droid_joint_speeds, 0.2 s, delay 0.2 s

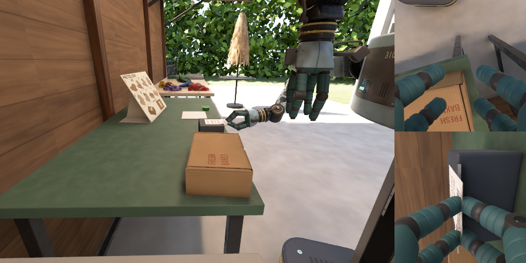R joints 74 67 -119 119 -49 -47 -54, 536 -202 858, 94 30 -18, -17 -6 -98, 0, tips 19 -4 130, 19 6 130, -19 5 131, -19 -6 130. L joints 133 64 -110 129 116 -94 -27, 346 213 1025, 0 1 -100, 0 100 1, 28, tips 19 22 131, 19 -22 131, -19 -22 131, -19 22 131. Torso joints 635. Base. Camera 456 656 1122, 25 -90 -35, -96 -27 1

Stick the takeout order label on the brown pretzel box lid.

[0.14, 0.23, 0.02, 0.28, 0.16, 0.09, -0.21, 1.00, 0.000, 0.000, 0.000, 0.000, 0.000, 0.000, 0.000, 0.000, 0.000, 0.000, 0.000, 0.000, 0.02, 0.00, 0.02, -0.01, 0.03, -0.03, 0.00, 0.89, 0.000, -0.044, -0.016, 0.000, 0.069, -0.024, 0.000, 0.062, -0.020, 0.000, -0.064, -0.020, 0.000, 0.000, 0.000, 0.00]
